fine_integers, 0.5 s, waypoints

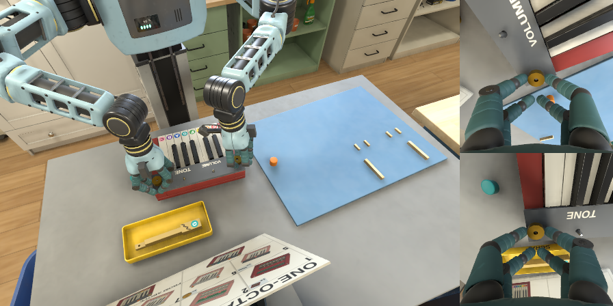R 520 -190 66, 11 -3 -99, 25 97 0, 25, tips 19 -21 131, 19 20 131, -19 9 128, -19 -9 128. L 551 44 68, 10 14 -99, -81 59 0, 24, tips 19 19 131, 19 -21 131, -19 -10 127, -19 8 127. Base. Camera 922 -153 630, -57 24 -79, 45 89 -5
51963,-19023,6634,3758,30015,-203,2450,1850,-2071,13102,1857,2000,13113,-1857,871,12833,-1857,-912,12820,55124,4361,6802,-13591,26618,1201,2351,1897,1916,13106,1857,-2055,13110,-1857,-1007,12725,-1857,821,12712,0,0,0

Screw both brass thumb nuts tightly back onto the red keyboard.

51238,-17181,6772,-14106,26939,859,2850,1850,-2251,13101,1857,2175,13113,-1857,2066,13049,-1857,-2135,13070,53162,4371,6971,-26947,14428,2334,2932,1896,2269,13105,1857,-2296,13113,-1857,-2179,13079,-1857,2202,13066,1,2,1
